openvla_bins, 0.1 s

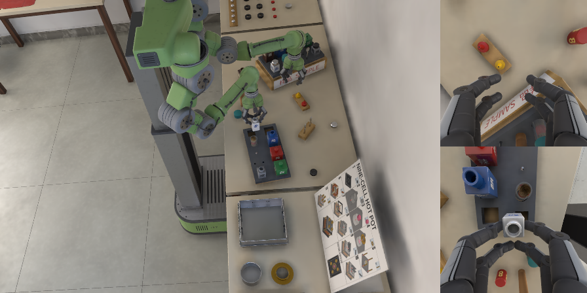R 160 -129 1910, 14 68 72, -98 20 0, 29, tips 19 -22 146, 18 23 146, -18 8 142, -18 -6 141. L 359 -333 2021, 11 57 82, -93 -23 28, 42, tips 18 29 147, 18 -29 147, -18 -29 147, -18 29 147. Base. Camera 1612, -11 -57 -82

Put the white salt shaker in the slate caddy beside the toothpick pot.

125 130 130 128 128 128 28 128 128 128 128 128 128 128 128 128 128 128 128 128 128 128 128 128 128 86 128 128 128 128 128 128 128 128 128 128 128 128 128 128 128
